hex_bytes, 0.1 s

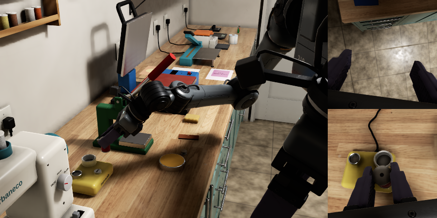R -175 519 913, -72 69 4, 5 0 100, 27. L 125 257 311, -25 95 20, 58 -2 82, 94. Base. Camera 643, 0 42 91, 100 0 0

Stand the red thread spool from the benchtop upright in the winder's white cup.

84B80486B800800800C3F800800800800800800000800800800
